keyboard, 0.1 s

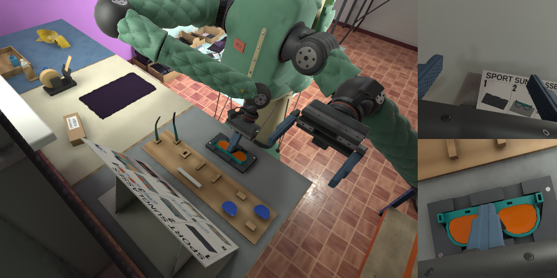R 111 679 551, -36 85 -39, -74 0 67, 0. L 176 325 247, -71 9 -70, -70 1 71, 110. Camera 719, 3 75 66, 100 -5 0

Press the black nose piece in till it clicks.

R> f2
